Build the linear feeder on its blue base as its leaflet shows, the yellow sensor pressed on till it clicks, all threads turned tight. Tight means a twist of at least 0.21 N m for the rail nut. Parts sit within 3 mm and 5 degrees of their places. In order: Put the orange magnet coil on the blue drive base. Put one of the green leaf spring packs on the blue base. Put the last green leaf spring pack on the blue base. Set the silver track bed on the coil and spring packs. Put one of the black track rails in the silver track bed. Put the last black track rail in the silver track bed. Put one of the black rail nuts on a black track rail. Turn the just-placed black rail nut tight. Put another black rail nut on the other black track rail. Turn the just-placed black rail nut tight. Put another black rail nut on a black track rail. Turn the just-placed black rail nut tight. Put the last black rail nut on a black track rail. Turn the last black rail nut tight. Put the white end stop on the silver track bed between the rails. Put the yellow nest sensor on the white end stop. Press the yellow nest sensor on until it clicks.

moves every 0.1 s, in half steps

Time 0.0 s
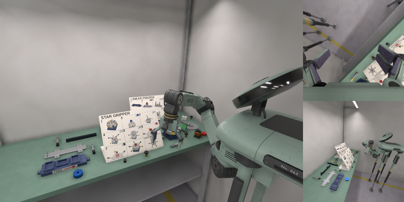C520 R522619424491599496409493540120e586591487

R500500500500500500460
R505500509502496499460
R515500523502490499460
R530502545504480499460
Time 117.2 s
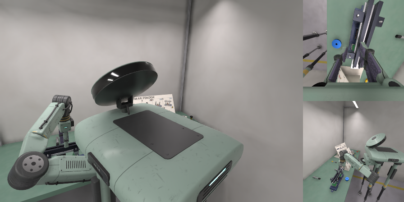C520 R386633445489599505435489575038e402602357

R601496512502450493500e495496510
R604504521499450484500e476498532
R603512530497452482500e464500546
R600518533495454483500e463496551
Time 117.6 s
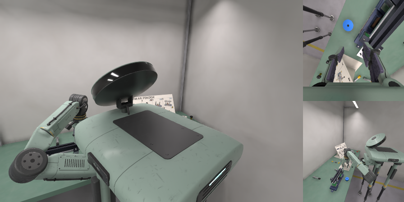C520 R405634448495600502414494551053e399601362

R593524533497458488500e471490550
R578526531498466494500e474492547
R557522525501478496500e475504541
R534516517501488496500e483504526
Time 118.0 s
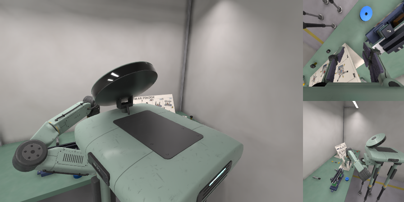C520 R423639455499600500404499528053e393599372

R517510508e491502511
hold
hold
hold
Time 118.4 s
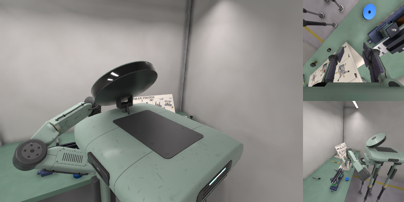C520 R424640455500600500404500527053e392599373

Re493510504
Re481524514
Re481524514
hold
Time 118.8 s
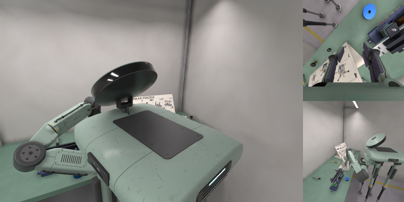C520 R424640455500600500404500527053e390603375

hold
hold
B494497500
B481490500
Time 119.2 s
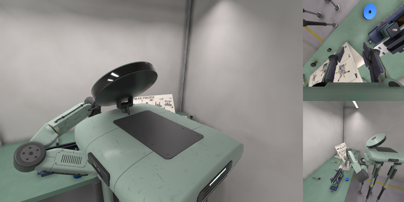C520 R424640455501600500404501527053e390603375

B468483499
B463480499
B467483499
B480489500
